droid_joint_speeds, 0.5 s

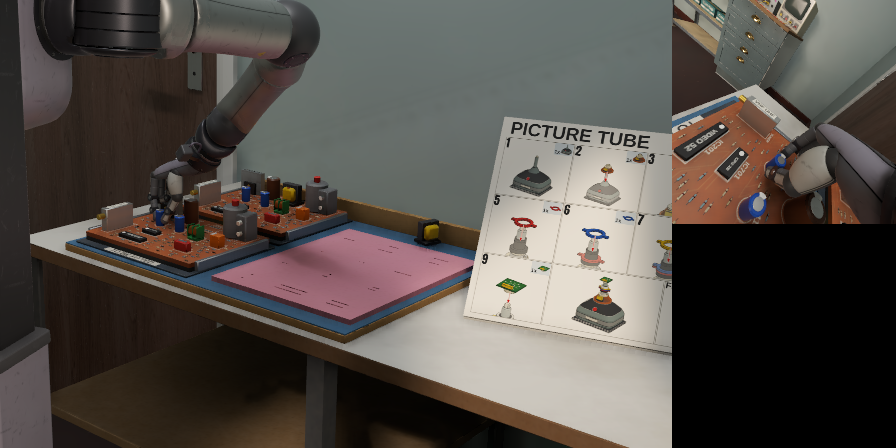R joints 84 29 56 78 -34 -28 -57, 482 7 48, -20 12 -97, 35 94 4, 3, tips 15 28 103, 13 50 105, 6 38 53, -9 37 47. Torso joints 812. Base. Camera -1056 -799 550, 91 30 -28, 32 -95 3

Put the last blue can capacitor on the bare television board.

[0.33, 0.17, -0.13, 0.29, -0.05, 0.02, 0.14, 0.76, -0.002, -0.046, 0.010, -0.005, 0.050, 0.010, 0.000, 0.001, 0.005, 0.000, -0.002, 0.006, 0.002, 0.000, 0.000, 0.000]
